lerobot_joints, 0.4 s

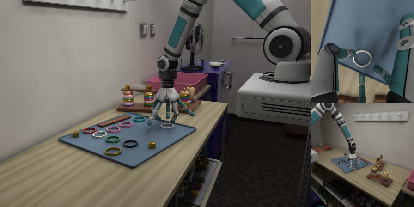R joints 15 39 114 0 28 18, 516 -118 41, -1 0 -100, 84 -54 -1, 62, tips 0 -39 141, 112 -37 129, 23 32 141, -23 32 141, -113 -37 129. Torso joints 741. Base. Camera 36 965 443, 43 -86 -27, -89 -45 0
{"j1.pos": 14.6, "j2.pos": 39.4, "j3.pos": 113.5, "j4.pos": 0.3, "j5.pos": 27.7, "j6.pos": 17.5, "grip.pos": 39, "thumb_x.pos": 0.0, "thumb_y.pos": -38.9, "thumb_z.pos": 140.9, "index_x.pos": 112.3, "index_y.pos": -36.6, "index_z.pos": 129.1, "middle_x.pos": 23.2, "middle_y.pos": 31.8, "middle_z.pos": 140.9, "ring_x.pos": -23.4, "ring_y.pos": 31.5, "ring_z.pos": 141.1, "little_x.pos": -112.8, "little_y.pos": -36.6, "little_z.pos": 129.2, "t1.pos": 740.7, "forward.pos": 0.0, "left.pos": 0.0, "turn_left.pos": 0.0}

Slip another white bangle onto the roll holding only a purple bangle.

{"j1.pos": 14.8, "j2.pos": 39.7, "j3.pos": 113.3, "j4.pos": 0.4, "j5.pos": 27.5, "j6.pos": 17.2, "grip.pos": 39, "thumb_x.pos": 0.0, "thumb_y.pos": -39.0, "thumb_z.pos": 140.9, "index_x.pos": 112.4, "index_y.pos": -36.7, "index_z.pos": 129.1, "middle_x.pos": 23.2, "middle_y.pos": 31.7, "middle_z.pos": 141.0, "ring_x.pos": -23.2, "ring_y.pos": 31.5, "ring_z.pos": 141.2, "little_x.pos": -112.9, "little_y.pos": -36.5, "little_z.pos": 129.5, "t1.pos": 740.7, "forward.pos": 0.0, "left.pos": -0.1, "turn_left.pos": 0.0}
